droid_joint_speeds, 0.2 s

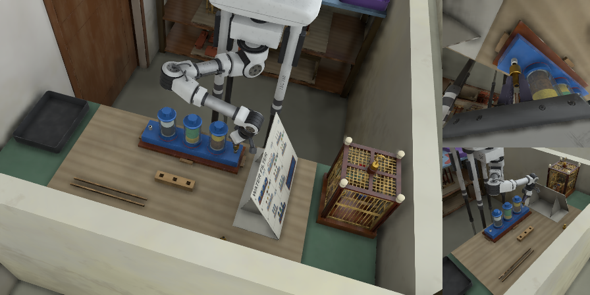R joints 51 99 -93 136 -75 98 34, 513 38 144, -22 -25 -94, 77 -64 -1, 12. Torso joints 673. Base. Camera 1520 170 1446, -59 -12 -80, -28 96 7

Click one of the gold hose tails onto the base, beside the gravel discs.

[-0.01, -0.04, -0.10, 0.00, -0.10, -0.04, 0.01, 1.00, 0.000, 0.000, 0.000, 0.00]
